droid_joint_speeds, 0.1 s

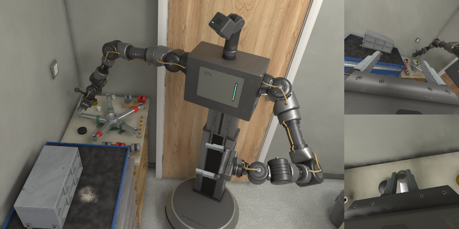R joints 11 88 -90 70 6 -12 -31, 202 -870 104, 27 -51 -82, -88 -48 0, 25. L joints 45 38 -29 109 -53 21 -104, 517 86 482, 7 -100 -7, -97 -8 23, 110. Torso joints 927. Base. Camera 1289 293 1360, -70 -32 -64, -45 89 4

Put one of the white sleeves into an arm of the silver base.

[0.00, -0.01, 0.00, -0.02, 0.01, 0.01, 0.01, 1.00, 0.00, 0.00, 0.00, 0.01, 0.00, -0.01, 0.01, 0.00, 0.000, 0.000, 0.000, 0.00]
